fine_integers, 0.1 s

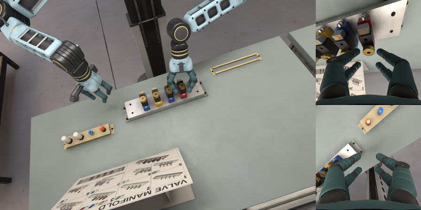R 413 -300 170, 0 0 -100, -61 -79 0, 33, tips 18 -24 131, 19 25 131, -19 25 131, -19 -24 131. L 471 10 120, 42 -11 -90, 26 97 0, 36, tips 18 26 131, 19 -26 131, -19 -26 131, -19 26 131. Base. Camera 834 -110 763, -45 1 -89, 29 95 -14
41287,-30048,16996,-29728,10149,31,3295,1834,-2447,13133,1857,2468,13112,-1857,2468,13133,-1857,-2385,13066,47067,1018,11983,3558,26712,-830,3566,1848,2587,13086,1857,-2599,13121,-1857,-2603,13100,-1857,2624,13079,0,0,0

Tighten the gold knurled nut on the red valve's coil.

41279,-30025,17007,-29728,10147,32,3294,1835,-2442,13136,1857,2390,13143,-1857,2457,13139,-1857,-2376,13060,47070,1152,11955,3345,26706,-756,3562,1848,2582,13085,1857,-2670,13041,-1857,-2556,13052,-1857,2626,13075,7,-3,-3
